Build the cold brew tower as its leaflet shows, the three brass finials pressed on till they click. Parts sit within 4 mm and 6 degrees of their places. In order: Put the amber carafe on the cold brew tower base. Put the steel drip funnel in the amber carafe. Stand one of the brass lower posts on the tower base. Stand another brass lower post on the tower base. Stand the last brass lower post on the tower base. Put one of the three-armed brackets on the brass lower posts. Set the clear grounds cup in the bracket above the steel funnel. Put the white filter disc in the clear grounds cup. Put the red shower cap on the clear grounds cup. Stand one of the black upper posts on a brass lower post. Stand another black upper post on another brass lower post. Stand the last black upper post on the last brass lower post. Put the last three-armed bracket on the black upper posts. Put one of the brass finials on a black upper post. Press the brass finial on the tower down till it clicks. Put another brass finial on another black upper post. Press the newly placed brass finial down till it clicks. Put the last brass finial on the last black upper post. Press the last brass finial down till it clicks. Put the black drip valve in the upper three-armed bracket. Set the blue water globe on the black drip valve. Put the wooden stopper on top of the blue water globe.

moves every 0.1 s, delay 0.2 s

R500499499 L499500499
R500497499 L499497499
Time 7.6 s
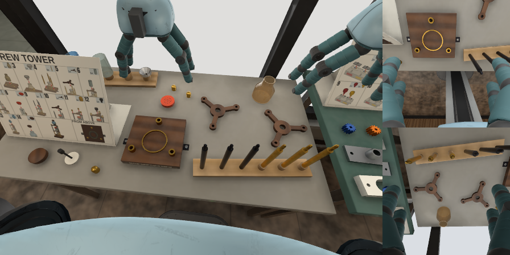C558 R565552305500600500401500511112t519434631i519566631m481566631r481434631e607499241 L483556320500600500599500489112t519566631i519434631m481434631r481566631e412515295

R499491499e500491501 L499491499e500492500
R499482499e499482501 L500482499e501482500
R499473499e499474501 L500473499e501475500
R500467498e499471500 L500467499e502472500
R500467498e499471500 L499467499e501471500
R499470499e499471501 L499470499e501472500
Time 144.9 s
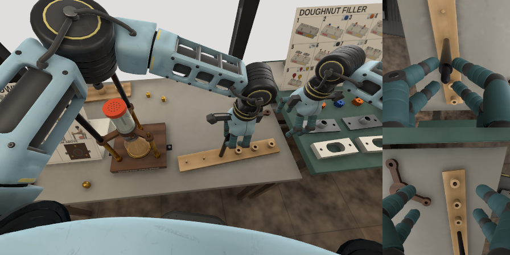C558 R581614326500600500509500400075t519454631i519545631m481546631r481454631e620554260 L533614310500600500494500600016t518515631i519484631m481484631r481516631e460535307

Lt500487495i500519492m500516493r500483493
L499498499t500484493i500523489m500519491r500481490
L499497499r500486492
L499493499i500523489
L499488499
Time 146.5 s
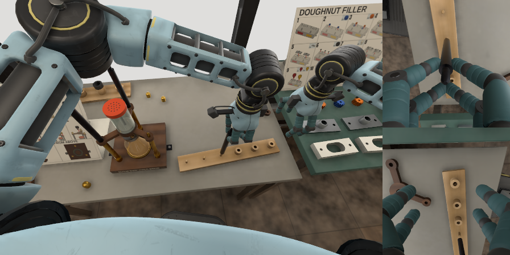C558 R580614326500600500509500400075t519454631i519545631m481546631r481454631e620554260 L533607310500600500494500600010t518512630i519487630m481494627r481505628e459532307

R485517528500489500500 L479462499
R481521535501484500500 L465456499
R479523539501481499500 L453455499500500501500
R478524541501478499500 L445455498
R478524541501477499500 L440457497
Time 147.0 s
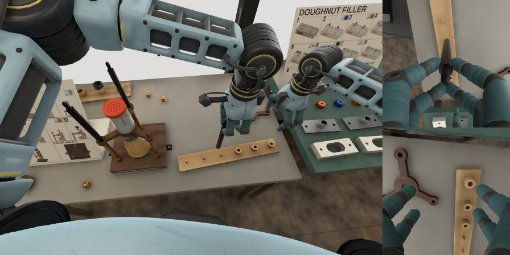C558 R576621336499600499522499402075t519454631i519545631m481546631r481454631e614557268 L526594310501600500494500600010t518512630i519487630m481494627r481505628e452526306

R478526541501477500500 L439457497
R478528541502478500500 L439458497
R481532535502480500500 L439457497499500501500e443488479
R485536527502482499500 L439458497e445491476
R491534515502487499500 L440459497e448495474
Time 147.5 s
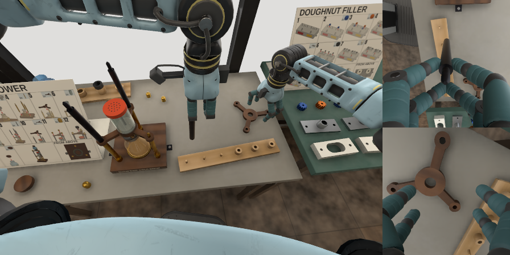C559 R568632352499600498551499414075t519454631i519545631m481546631r481454631e599562282 L503577310501600501493499600010t518512630i519487630m481494627r481505628e428518303

R496528507502492499500 L442463497e452499474
R498518502502496500500 L448473497
R500509500501498500500 L456487497
L469503498
L482514499
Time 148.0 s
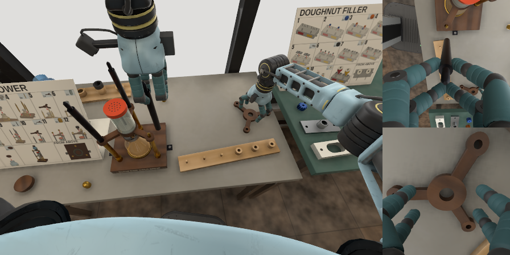C559 R565643358500600499563499422075t519454631i519545631m481546631r481454631e588567288 L480563309501600501493499600010t518512630i519487630m481494627r481505628e407516292

L492514499
hold
hold
hold
hold
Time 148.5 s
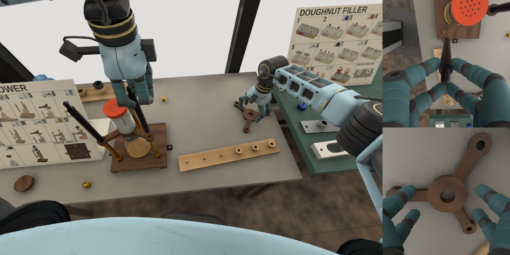C559 R565644358500600500563500422075t519454631i519545631m481546631r481454631e588568288 L474566309500600500493500600010t518512630i519487630m481494627r481505628e400520289

L500500499
hold
hold
R501499498 L502500499
hold
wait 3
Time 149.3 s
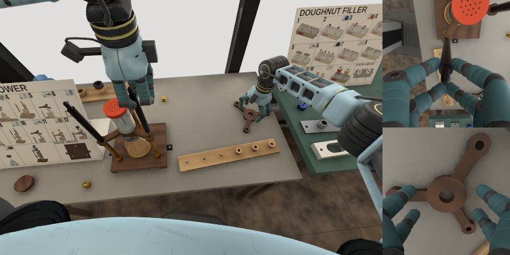C559 R565644358500600500563500422075t519454631i519545631m481546631r481454631e588568288 L474567309500600500493500600010t518512630i519487630m481494627r481505628e401520289

L499502499
L499505499499500500500
L499508499
L500509499499500499500
L500511498
L500512498
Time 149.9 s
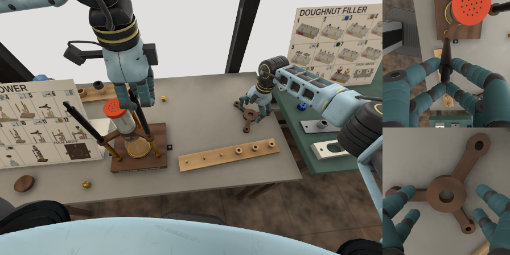C559 R565644358500600500563500422075t519454631i519545631m481546631r481454631e588568288 L474569309500600499493501600010t518512630i519487630m481494627r481505628e401521290

L500512498
L500511499
L500507499
hold
hold
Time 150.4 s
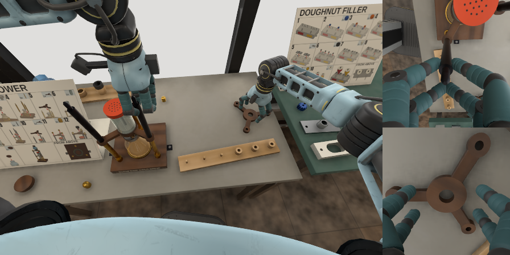C559 R565644358500600500563500422075t519454631i519545631m481546631r481454631e588568288 L474574309501600499493501600010t518512630i519487630m481494627r481505628e400523290

hold
R500505499t500506500i500495500m500495500r500506500
R501510499
R501512499501500500500t500506500i500495500
R501512499t500506500i500495500m500495500r500505500
R500509499t500506500i500495500m500495500r500505500
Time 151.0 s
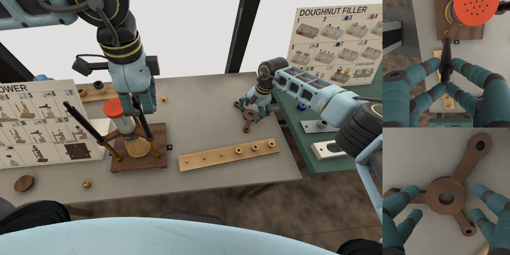C558 R565646358500600500563500422066t519459631i519542631m481542631r481459631e587568288 L474574309501600499493501600010t518512630i519487630m481494627r481505628e400523290

R500507499t500505500i500495500m500495500r500505500
Rt500505500i500495500m500495500r500505500
Rt500505500i500495500m500495500r500505500
Rt500505500i500495500m500495500r500505500
Rt500505500i500495500m500495500r500505500
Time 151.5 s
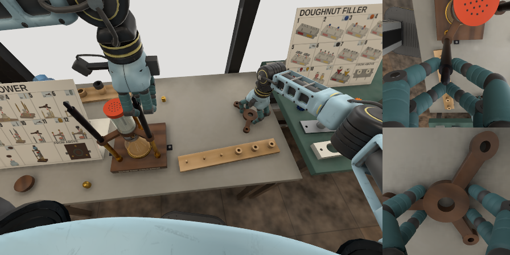C558 R565649358500600500563500422052t519467631i519535631m481536631r481465631e586570288 L474574309501600499493501600010t518512630i519487630m481494627r481505628e400523290

Rt500500501i500499500m500499500r500501500
Rt500505499i500490498m500490498r500510498
R500496499t500512498i500481496m500480496r500519496 Lt500492497i500512495m500507496r500493496
R500490499500499500500t500517495i500474493m500473493r500526493 Lt500500501i500499500m500501500r500501500
R498481496500497500500i500476494r500526493 L500500499t500502500i500498500m500498500r500502500
R494472492500495500500 L500499499500500500500t500504500i500496500m500496500r500504500
R488465484500492500500m500474493 L500495499t500511499i500490500m500487501r500512501
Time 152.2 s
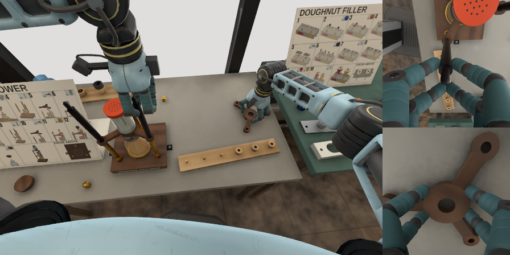C559 R565647358500600501563500423042t519472630i519530631m481533631r481469631e587570288 L474574309501600499493501600012t518513631i519485631m481494628r481507628e400523290

R480460475500489500500t499513497 L500488499t500524500i500477500m500474503r500526503
R477460470500487500500 L501477498m500473503r500527503
R476463469499487500500 L501466498
R479469473499489500500 L499458499t500505500i500494500m500489500r500511500
R483475479 L494455501m500494500e503484493
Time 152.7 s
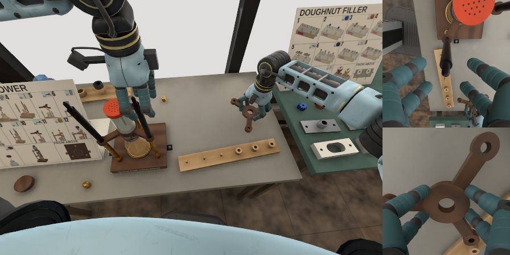C559 R559633351500600502573501432041t519472630i519530631m481533631r481469631e596564285 L474569309501600499493501600055t518536631i519465631m481469631r481531631e400522290

R489483485499495500500 L481460505r500503500
R494490491 L464469510
L449480514
L440491516
L435498517501500501500
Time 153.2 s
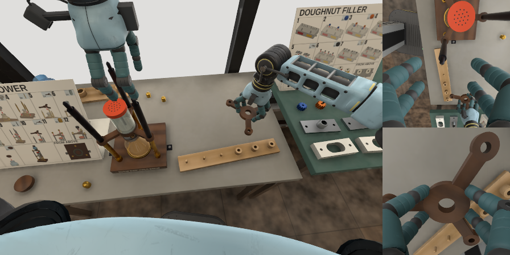C558 R554626344500600501579500438041t519472630i519530631m481533631r481469631e599561283 L467554311501600499493501600061t518539631i519461631m481461631r481538631e398518286

L434503517
L434508516
L434512515
L438516512
L443519509
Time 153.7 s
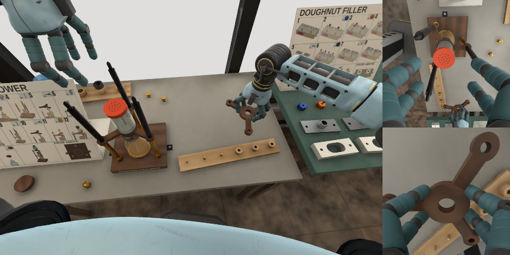C558 R554625344500600501579500438041t519472630i519530631m481533631r481469631e600560283 L442554319502600499494501600061t518539631i519461631m481461631r481539631e386527277

L453519506
L464516504
L476512502
L487506501
hold
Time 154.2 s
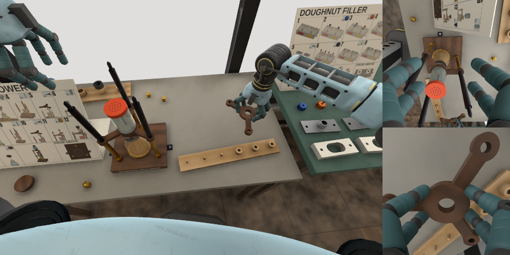C558 R554625344500600501579500438041t519472630i519530631m481533631r481469631e600560283 L422561322501600499494501600061t518539631i519461631m481461631r481539631e380536267

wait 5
L501499498
hold
hold
B501500503
B503501512
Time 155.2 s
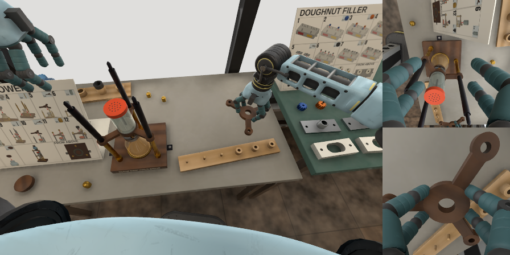C558 R554625344500600501579500438041t519472630i519530631m481533631r481469631e600560283 L420562323500600500493500600061t518539631i519461631m481461631r481539631e379537266

B506503525
B509505538
B512506549
B514508558
B516509566
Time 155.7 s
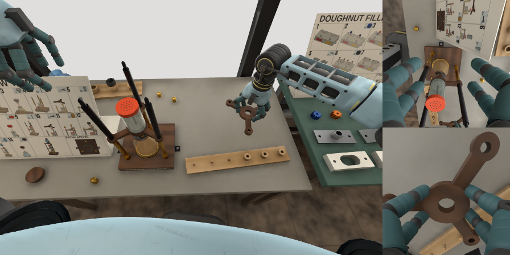C558 R554625344500600501579500438041t519472630i519530631m481533631r481469631e601561281 L420562323500600500493500600061t518539631i519461631m481461631r481539631e379537268

B517509571
B517509574
B517510574
B517510572
B516509567
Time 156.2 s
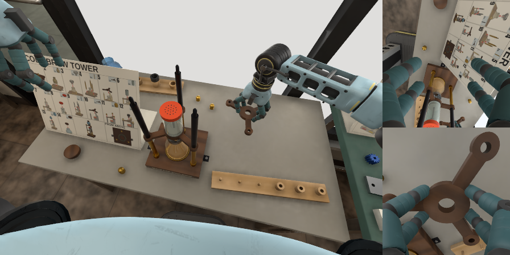C559 R554625344500600500579500438041t519472630i519530631m481533631r481469631e602560279 L420562323500600500493500600061t518539631i519461631m481461631r481539631e380537268

B515507560
B513506551
B510505540
B506503528
B503502515
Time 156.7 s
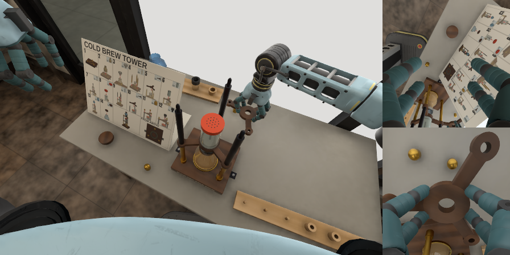C559 R554625344501600500579500438041t519472630i519530631m481533631r481469631e601560281 L420562323501600500493500600061t518539631i519461631m481461631r481539631e380537266

hold
hold
hold
hold
hold
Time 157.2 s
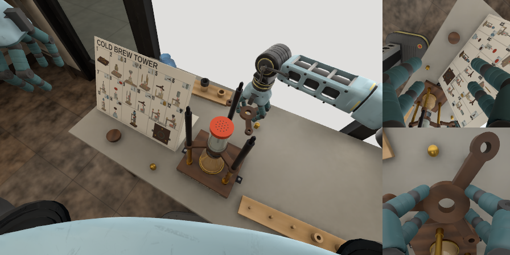C558 R554625344500600501579500438041t519472630i519530631m481533631r481469631e600560283 L420562323500600500493500600061t518539631i519461631m481461631r481539631e379537266

hold
hold
R499492498500499500500
R497483497500498500500i501477494m501474493r501526493
R494468496500496500500i501477494m501474493r501526493
R492456494500494500500i501477494m501474493r501526493
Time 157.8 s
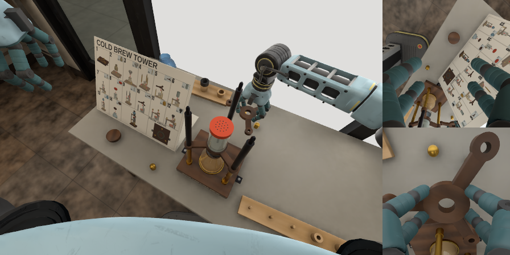C558 R554625344500600500579500439041t519472630i519530631m481533631r481469631e600560283 L420562323500600500494500600061t518539631i519461631m481461631r481539631e379537266

R489444493500492500500i501477494m501474493r501525493
R487435492500490500500i501477494m501474493r501525493
R486430492500488500500i501477494m501474493r501525493
R486428492499487500500i501477494m501474493r501526493
R485427491499486500500i501477494m501474493r501526493
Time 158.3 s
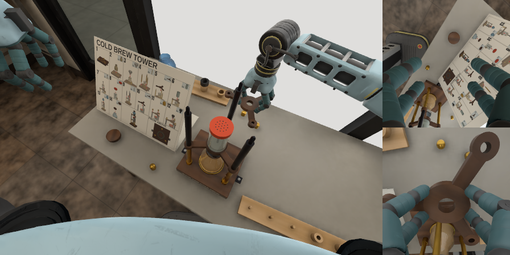C558 R550608342500600501584500446041t519472630i519530631m481533631r481469631e601554284 L420562323500600500493500600061t518539631i519461631m481461631r481539631e379537266

R485427489499485500500i501477494m501474493r501525493
R483428485499484500500i501477494m501474493r501525493e488458504
R480430481499484500500i501477494m501474493r501525493e488450500
R477433474499484500500i501477494m501474493r501525493e488443495
R473438467499484500500i501477494m501474493r501525493e487444491
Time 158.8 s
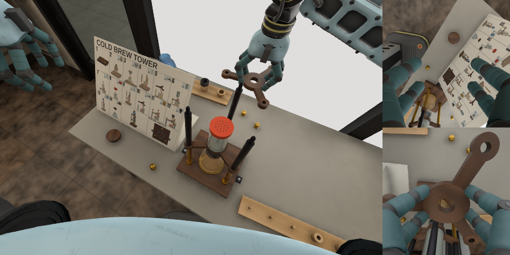C559 R544579339500600501593500463041t519472630i519530631m481533631r481469631e597541286 L420562323500600500493501600061t518539631i519461631m481461631r481539631e379537266

R470447458499485500500i501477494m501474493r501525493e489455490
R466458449499486500500i501477494m501474493r501525493e490462489
R464472442499487500500i501477494m501474493r501525493e492469489
R464484439499487500500i501477494m501474493r501525493e493476492
R467498441499489500500i501477494m501474493r501525493e494485496
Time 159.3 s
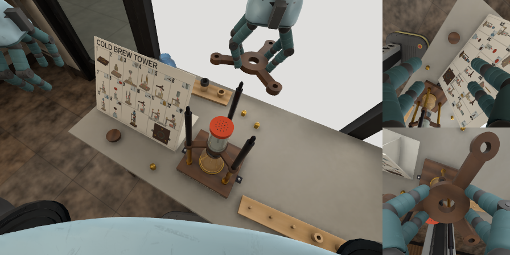C558 R533555326500600501599500484041t519472630i519530631m481533631r481469631e593521283 L420562323500600500493501600061t518539631i519461631m481461631r481539631e379537266

R471509448499491501500i501477494m501474493r501525493e494493500
R480519463499494501500i501477494m501474493r501525493
R489523479499496501500i502477494m502474493r501525493
R496518490i502477494m502474493r502525493
Ri502477494m502474493r502525493
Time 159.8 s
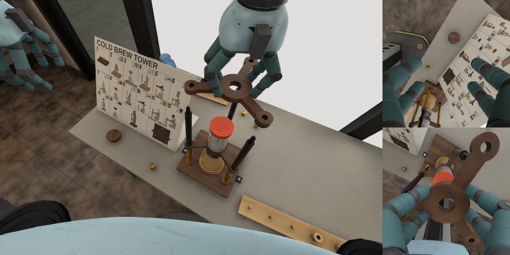C558 R520554305501600501600500498041t519472630i519530631m481533631r481469631e591515281 L420562323501600500493501600061t518539631i519461631m481461631r481539631e379537266

R501504497i502477494m502474493r502525493
Ri502477494m502474493r502525493
Ri502477494m502474493r502525493
Ri502477494m502474493r502525493
Ri502477494m502474493r502525493
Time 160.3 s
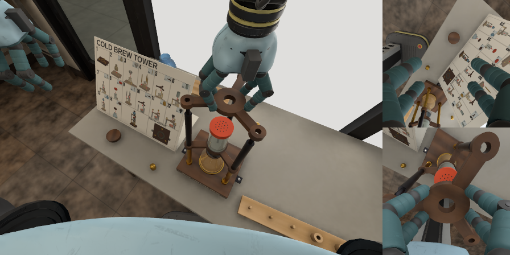C558 R519559302500600500600500500041t519472630i519530631m481533631r481469631e591517282 L420562323500600500493500600061t518539631i519461631m481461631r481539631e379537266

Ri502477494m502474493r502525493
R501500499i502477494m502474493r502525493
Ri502477494m502474493r502525493
Ri502477494m502474493r502526493
Ri502477494m502474493r502526493
Ri502477494m502474493r502525493
Ri502477494m502474493r502525493
Ri502477494m502474493r502525493
R501501499i502477494m502474493r502526493
R501503500i502477494m502474493r502526493
R501506500500500499500i502477494m502474493r502525493
R501508500i502477494m502474493r502525493
R501510499i502477494m502474493r502525493
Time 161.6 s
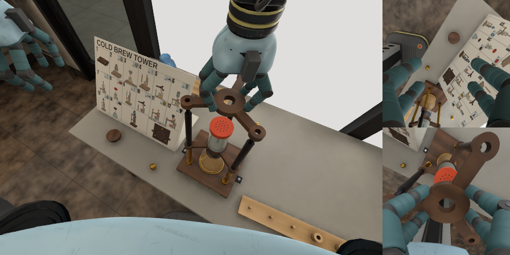C558 R519560303500600500600500500041t519472630i519530631m481533631r481469631e592517282 L420562323500600500493500600061t518539631i519461631m481461631r481539631e379537266

R501511499500501500500i502477494m502474493r502526493
R501512499i502477494m502474493r502526493
R501512499i502477494m502474493r502525493
R501512499i502477494m502474493r502525493
R501510499i502477494m502474493r502525493
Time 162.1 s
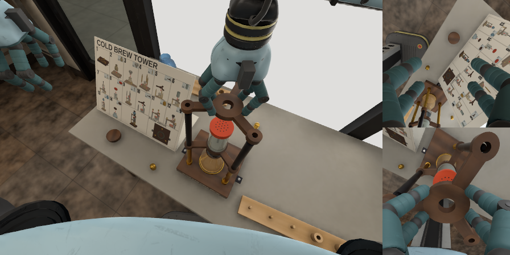C558 R519564303501600500600499499041t519472630i519530631m481533631r481469631e592518283 L420562323500600500493500600061t518539631i519461631m481461631r481539631e379537266

R501508499i502477494m502474493r502526493
Ri502477494m502474493r502526493
Ri502477494m502474493r502525493
Ri502477493m502474493r502525493
Ri502477493m502474493r502525493
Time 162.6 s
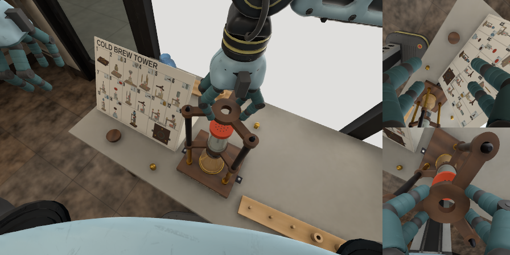C558 R519568303501600500600499499041t519472630i519530631m481533631r481469631e592520283 L420562323500600500493500600061t518539631i519461631m481461631r481539631e379537266

Ri502477493m502474493r502525492
Rt499510497i502483495m502480495r502519495
Rt500503499i501494499m501493499r501507499
R501499498t500499500i500501500m500501500r500499500
Rt500497500i500503500m500503500r500497500
R501497498t500495500i500505500m500505500r500495500
R501490498t500490500i500508500m500508500r500492500
R501482499t499490501m500506500r500491500
R502471503t499495501i500504500m500501500r500496500
R505465511r500500501
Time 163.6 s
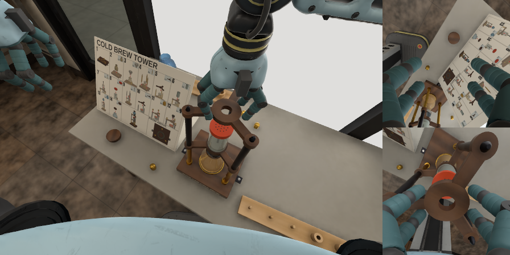C558 R519566303501600500600499499057t519464630i519536631m481539631r481462631e592520283 L420562323500600500493500600061t518539631i519461631m481461631r481539631e379537266

R511471528t500501500r500502500
R517483544e495499502
R521498557
R524510563
R528523561
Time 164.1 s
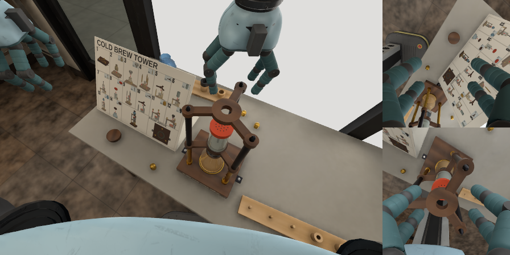C558 R522556313500600499600500499062t518461631i519539631m481539631r481461631e591517283 L420562323500600500493500600061t518539631i519461631m481461631r481539631e379537266

R532534555
R536545544
R539553534
R540559524
R540562516
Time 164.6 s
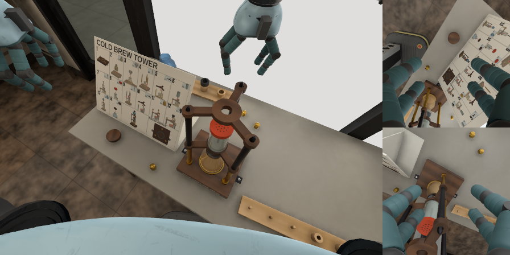C558 R533567335500600499600500499062t519461631i519539631m481539631r481461631e590524286 L420562323500600500493500600061t518539631i519461631m481461631r481539631e379537266

R539563508e524527492
R539564503e524526490
R539564499e523524488
R538565497
R537565496
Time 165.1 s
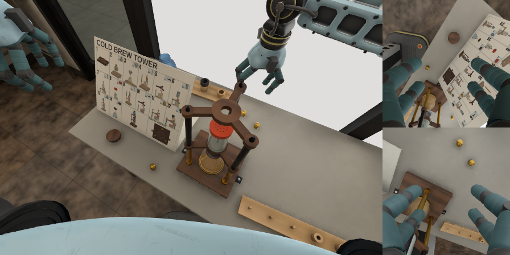C558 R549592341500600499600500499062t519461631i519539631m481539631r481461631e599535284 L420562323501600500493500600061t518539631i519461631m481461631r481539631e379537266

R536565496
R534565497
R533565497
R528562497
R522558497
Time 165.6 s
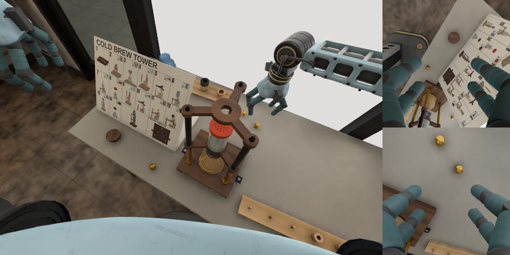C558 R563618340500600499600500499062t519461631i519539631m481539631r481461631e606545280 L420561323500600500493500600061t518539631i519461631m481461631r481539631e379537266

R514548497
R507536498
R502522498
hold
hold
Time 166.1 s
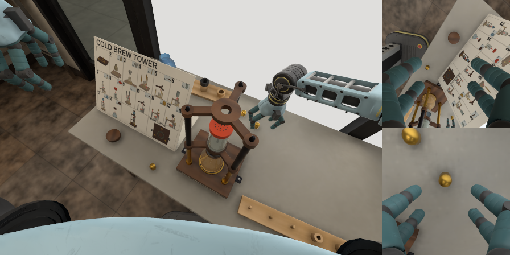C558 R570639339500600499600500499062t519461631i519539631m481539631r481461631e606554279 L420561323500600500493500600061t518539631i519461631m481461631r481539631e379537266

hold
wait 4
R499499500
hold
hold
hold
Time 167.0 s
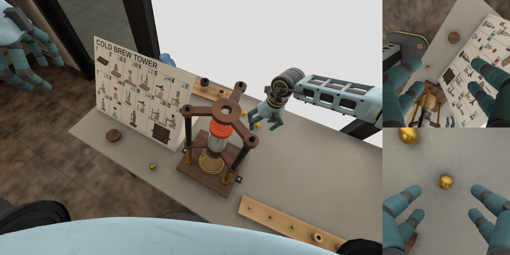C558 R570640339501600500600499499062t519461631i519539631m481539631r481461631e606556279 L420561323500600500493500600061t518539631i519461631m481461631r481539631e379537266

hold
R501510499t500512500i500488500m500488500r500512500
R501520498500499501500
R500523498t500512500i500488500m500488500r500512500
R500519499t500512500i500488500m500488500r500512500
R500512499t500512500i500488500m500488500r500512500
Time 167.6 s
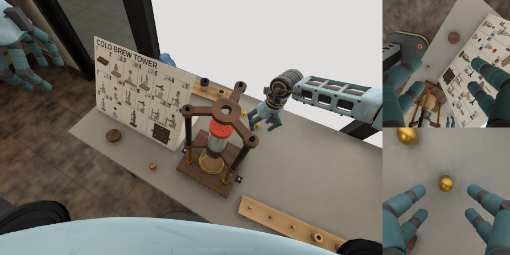C558 R570643340500600500600500499046t519470631i519532631m481532631r481468631e605557279 L420561323500600500493500600061t518539631i519461631m481461631r481539631e379537266

Rt500505500i500489500m500488500r500511500
Rt500506500i500495500m500494500r500505500
Rt500501500i500499500m500499500r500501500
Rt500506498i500493497m500494497r500506497
Rt500510496i500485494m500487494r500513495
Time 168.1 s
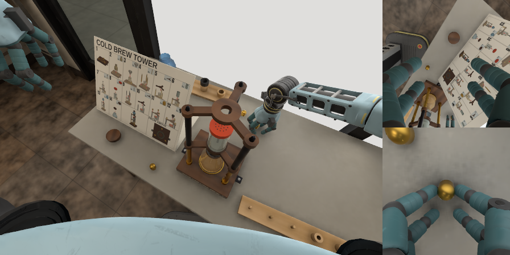C558 R569648340500600500600500500020t519482631i519518631m481516631r481483631e604559280 L420561323500600500493500600061t518539631i519461631m481461631r481539631e379537266

Rt500513494i500481491m500483492r500517492 L503503498
Rt500512495i500481492r500513494 L507508496
R500498499t500512496i500480492m500492497 L514518492
Rt500512496 L521528489
R501493499 L529538486
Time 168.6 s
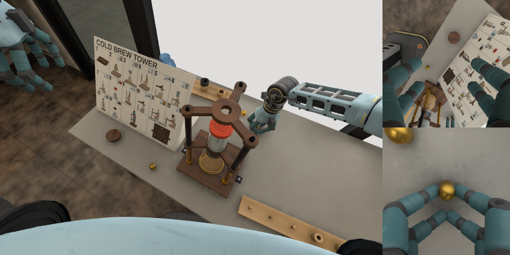C558 R569648339500600500600500500016t519485630i519517630m481506626r481494627e604559280 L420562322500600500494500600061t518539631i519461631m481461631r481539631e379537266

R501486499 L535546483
R500475496e507485496 L539552481
R499462492 L541555479
R498450486 L542556479
R498441480 L542556479
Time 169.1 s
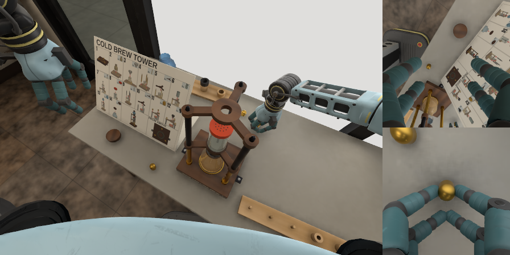C558 R570644339500600500600500500016t519485631i519517631m481506627r481494627e605558279 L432578318500600499493500600061t518539631i519461631m481461631r481539631e378540266

R497435474 L542556479
R497433469 L542556478e514505528
R497434466 L542556478e517505532
R496434464 L542556479501500499500e524506538
R495435463 L542557479
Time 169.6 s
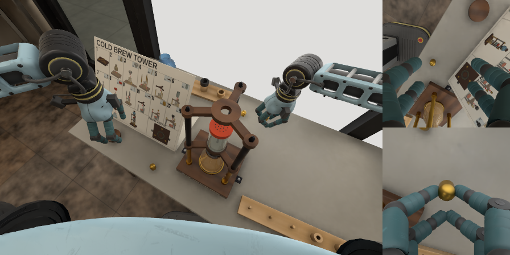C558 R568622332500600501600500500016t519485631i519517631m481506627r481494627e613548272 L448601310499600499493501600061t518539631i519461631m481461631r481539631e382543274

R492436462 L540558480
R489437461 L536558482
R485438460 L530557485
R480439460e501479491 L521550489
R474442459e497476496 L512541493
